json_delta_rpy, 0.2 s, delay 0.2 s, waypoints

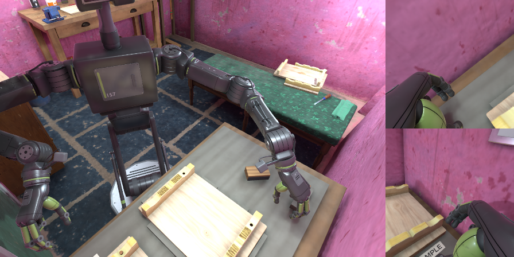R 563 -242 178, 41 30 -86, 84 -50 23, 56, tips 15 11 124, 23 82 125, 7 82 126, -10 40 66, -22 39 60. L 677 409 124, 6 -10 -99, -93 -37 -2, 45, tips 15 -18 124, 23 -78 125, 6 -78 125, -10 -40 65, -22 -39 59. Base. Camera 910 17 797, -68 24 -69, 32 95 1

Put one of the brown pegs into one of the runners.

{"right": {"position": {"x": 0.1, "y": -0.4, "z": -0.2}, "rotation": {"roll": -0.4, "pitch": -0.1, "yaw": 0.3}, "thumb": {"thumb_x": 0.1, "thumb_y": -0.2, "thumb_z": 0.0}, "index": {"index_x": 0.1, "index_y": 0.3, "index_z": 0.2}, "middle": {"middle_x": 0.0, "middle_y": -0.1, "middle_z": 0.0}, "ring": {"ring_x": 0.0, "ring_y": 0.0, "ring_z": 0.2}, "little": {"little_x": 0.0, "little_y": 0.5, "little_z": 0.2}}, "left": {"position": {"x": -21.8, "y": 89.8, "z": -8.6}, "rotation": {"roll": 2.5, "pitch": 1.4, "yaw": -2.5}, "grip": 0.43, "thumb": {"thumb_x": 0.3, "thumb_y": -0.3, "thumb_z": 0.3}, "index": {"index_x": 0.7, "index_y": 2.6, "index_z": -0.3}, "middle": {"middle_x": 0.0, "middle_y": 3.0, "middle_z": 0.0}, "ring": {"ring_x": 0.0, "ring_y": 0.0, "ring_z": 1.0}, "little": {"little_x": 0.8, "little_y": 0.3, "little_z": 0.6}}, "base": {"forward": -0.1, "left": -0.1, "turn_left": 0.0}}
